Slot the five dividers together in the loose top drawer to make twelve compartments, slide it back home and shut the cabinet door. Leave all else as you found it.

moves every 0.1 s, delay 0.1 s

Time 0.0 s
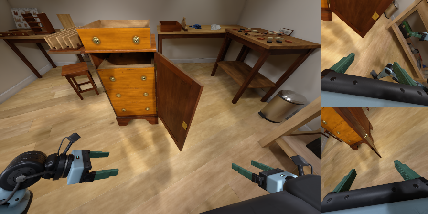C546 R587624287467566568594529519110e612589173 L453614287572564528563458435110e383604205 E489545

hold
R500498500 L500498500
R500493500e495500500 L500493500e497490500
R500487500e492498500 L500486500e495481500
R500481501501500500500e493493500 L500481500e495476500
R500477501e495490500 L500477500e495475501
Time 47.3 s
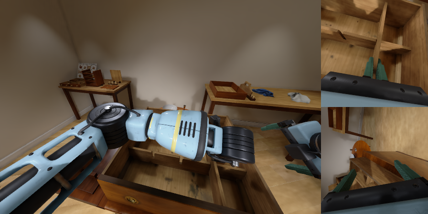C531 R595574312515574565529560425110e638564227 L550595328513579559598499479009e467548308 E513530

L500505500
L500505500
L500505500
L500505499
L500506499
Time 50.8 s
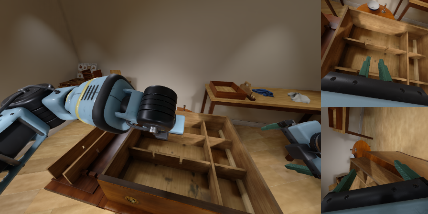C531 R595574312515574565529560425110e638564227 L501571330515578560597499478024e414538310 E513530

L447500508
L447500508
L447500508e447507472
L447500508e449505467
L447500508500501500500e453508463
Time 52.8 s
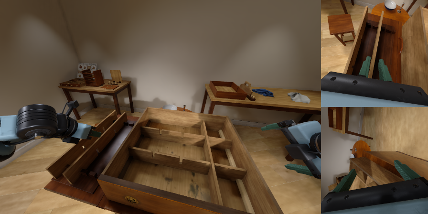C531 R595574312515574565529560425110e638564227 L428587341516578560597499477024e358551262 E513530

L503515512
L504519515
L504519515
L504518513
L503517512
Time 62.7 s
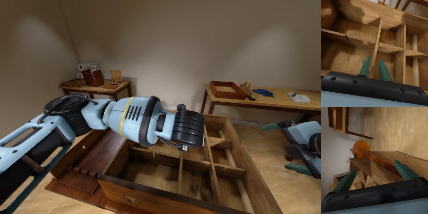C531 R595574312515574565529560425110e638564227 L522580331513579560598499479024e439541314 E513530

L471470501
L457483504
L450492506
L449498507500501500500
L450501508
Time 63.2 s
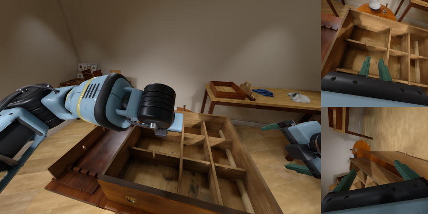C531 R595574312515574565529560425110e638564227 L500571333514579560598499478024e417537311 E513530

L450501508e446503483
L449500507
L449499507
L450501507
L450500507
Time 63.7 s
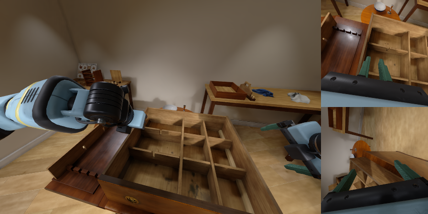C531 R595574312515574565529560425110e638564227 L472571337515579560598499478024e389541299 E513530

L449500507500501500500
L449500508
L450500508e464505461
L450500507
L450500507
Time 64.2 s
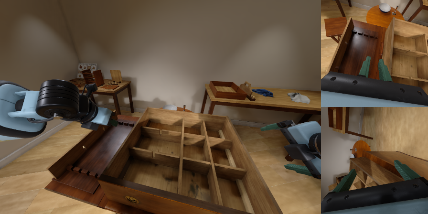C531 R595574312515574565529560425110e638564227 L444571341515578560597499477024e367546278 E513530

L449501507
L449500507
L450502507
L453508507500501500500
L461517506
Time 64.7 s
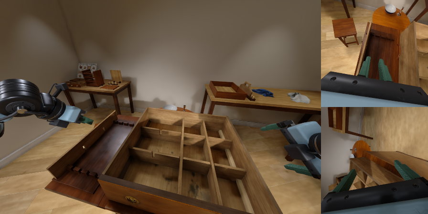C531 R595574312515574565529560425110e638564227 L415574345516578560597498476024e357549258 E513530

L474528504
L487533502
L496528501
L499519500
L500509500
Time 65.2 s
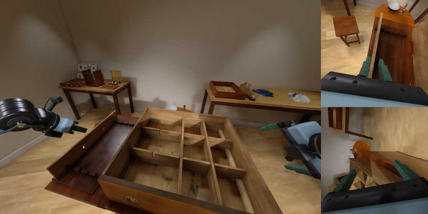C531 R595574312515574565529560425110e638564227 L409587346516578560597499476024e355551252 E513530

hold
hold
L500500500
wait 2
L501507506
L503515511
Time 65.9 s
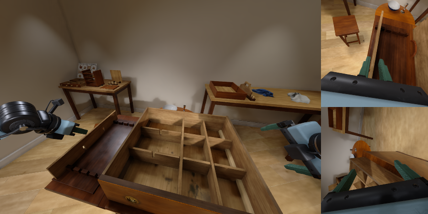C531 R595574312515574565529560425110e638564227 L410589347516578560597499476024e355551253 E513530

L504519514
L504519515
L504518514
L503517513
L503514511
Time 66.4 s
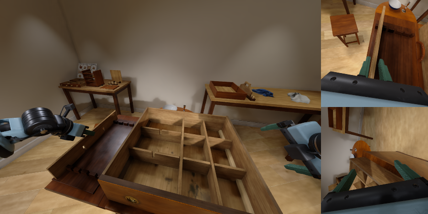C531 R595574312515574565529560425110e638564227 L412599355516578560597499476024e357553260 E513530

L503512509
L501507505
hold
hold
L500500500500500500476
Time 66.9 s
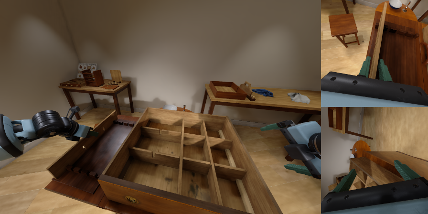C531 R595574312515574565529560425110e638564227 L412602357516578560597499476024e358553262 E513530

hold
hold
hold
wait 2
L500489500
L500476500
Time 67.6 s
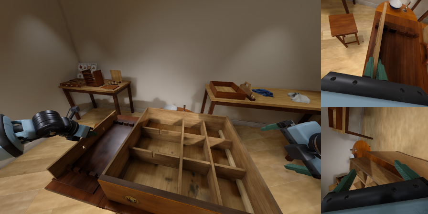C531 R595574312515574565529560425110e638564227 L412602357516579560597499476009e358553262 E513530

L500464500
L500456500
L500450500
L502448500
Re500499500 L511452499e506489512
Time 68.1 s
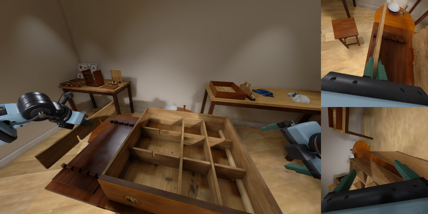C531 R595574312515574565529560425110e638564227 L413576357516578560597498476009e359550264 E513530

L522458497e507488517
L536472494e511490522
L547489491500499500500e514492526
L551497490e517492527
L551500490e518492528
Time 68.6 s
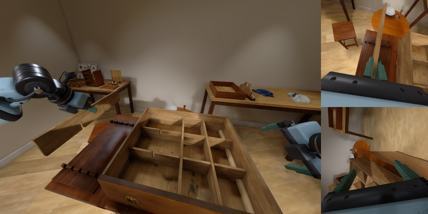C531 R595574312515574565529560425110e638564227 L433564353515578560597499477009e366545276 E513530

L551502490
L551501490
L552500490
L552501490500500500500e533489531
L551501490
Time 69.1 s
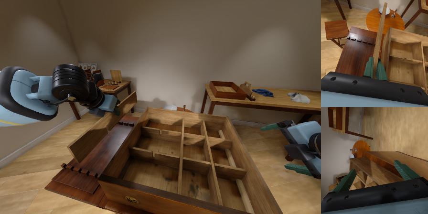C531 R595574312515574565529560425110e638564227 L458565348515579560597499477009e381540293 E513530

L551500490
L551500490500500500500
L551501490
L549502490e545490520
L544505491500499500500
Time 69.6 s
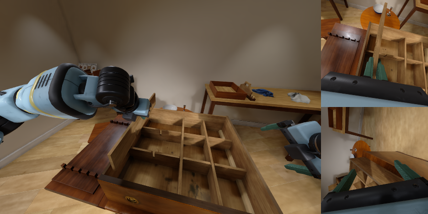C531 R595574312515574565529560425110e638564227 L486565343514579560598499478009e405535307 E513530

L529510494
L513515497
L503511500
hold
hold
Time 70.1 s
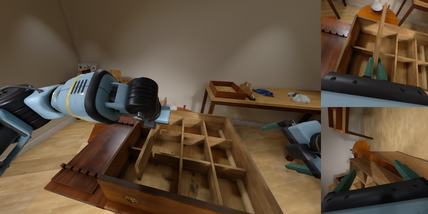C531 R595574312515574565529560425110e638564227 L497570341514579560598499479009e413536310 E513530

hold
hold
L499500500
hold
hold
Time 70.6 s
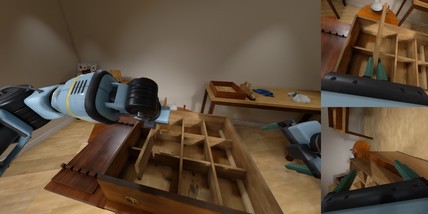C531 R595574312515574565529560425110e638564227 L497570341514579560598499479009e413536310 E513530

L500503499
L500506499
L499509499
L499512500
L500518500
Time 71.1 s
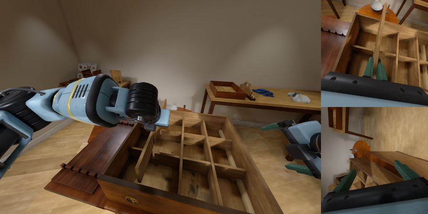C531 R595574312515574565529560425110e638564227 L497574340514579560598499479009e412538310 E513530

L500523500
L500528500
L500529500e500513501
L500524499e500510501
L500516499e500506500
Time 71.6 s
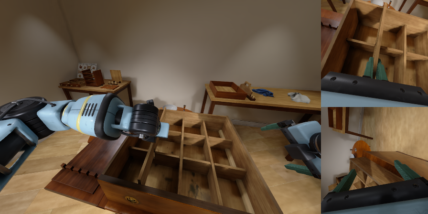C531 R595574312515574565529560425110e638564227 L497589341514579560598499479009e412545311 E513530

L500508500
hold
hold
hold
hold
L500500500
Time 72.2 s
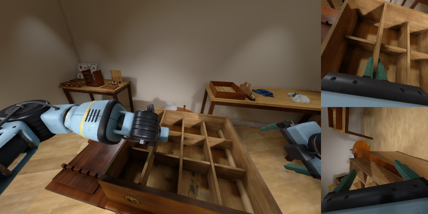C531 R595574312515574565529560425110e638564227 L497591341514579560598499479009e412547311 E513530

L501501500
L501503500
L500503499
L500504500
L500504500
L500504500
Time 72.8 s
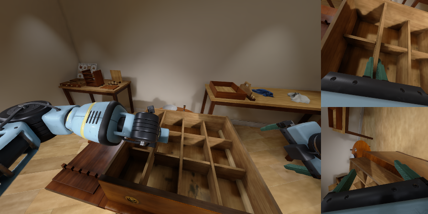C531 R595574312515574565529560425110e638564227 L497593341513579560598499479009e413548311 E513530

L500505500
L500505500
L500505500
L500505500
L500505500
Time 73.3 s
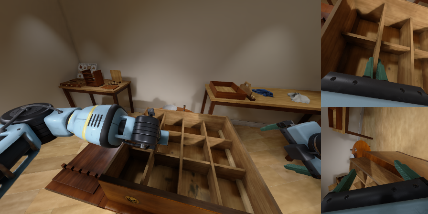C531 R595574312515574565529560425110e638564227 L497596341514579560598499479009e413550311 E513530

L500505500
L500505500
L500505500
L500505500
L500505500
